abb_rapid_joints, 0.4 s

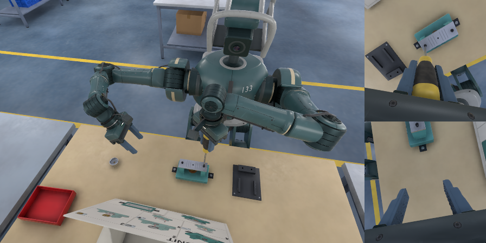R joints 132 93 -117 119 -57 90 120, 325 -321 148, 0 51 -86, 100 1 0, 60. L joints 109 5 -78 98 -69 100 -127, 328 -56 212, 0 0 -100, -69 -72 0, 29. Torso joints 332. Base. Camera 758 -59 790, -66 -13 -74, -18 98 -1
T_ROB_R: MoveAbsJ [132.5,93.2,-117.0,118.7,-57.5,89.7,119.8], vmax, fine, tool0;
T_ROB_R: g_MoveTo 60.1;
T_ROB_L: MoveAbsJ [108.7,5.3,-78.2,97.9,-69.2,100.1,-127.2], vmax, fine, tool0;
T_ROB_L: g_MoveTo 28.8;
Set_torso [331.5];
Set_base [0.0,0.0,0.0];

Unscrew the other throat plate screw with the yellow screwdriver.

T_ROB_R: MoveAbsJ [132.4,93.2,-117.1,118.7,-57.6,89.6,119.7], vmax, fine, tool0;
T_ROB_L: MoveAbsJ [107.3,5.2,-77.1,98.0,-70.3,101.2,-144.3], vmax, fine, tool0;
T_ROB_L: g_MoveTo 0.0;
Set_torso [332.5];
